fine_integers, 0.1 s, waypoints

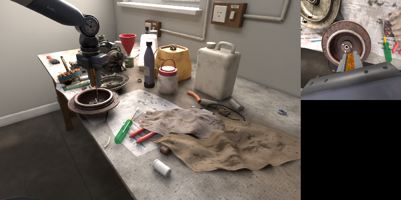R 586 12 132, 0 0 -100, 53 -85 0, 19. Base. Camera 356 -702 461, 50 71 -49, 82 -57 0
58623,1184,13240,-30148,-8735,-13,1908,0,0,0

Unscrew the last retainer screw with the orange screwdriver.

58623,1184,12640,-31067,-4492,-4,25,1,-1,4
